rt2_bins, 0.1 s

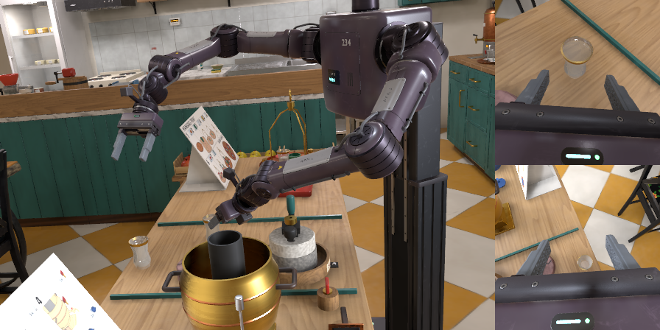R 709 -142 326, 51 49 -71, 69 -73 0, 80. L 481 -109 93, 22 -76 -62, -96 -28 0, 80. Base. Camera 860 1100 651, -34 -89 -30, -92 39 -10

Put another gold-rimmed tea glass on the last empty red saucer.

0 128 128 128 128 128 128 69 129 125 126 128 128 128 69 128 128 128
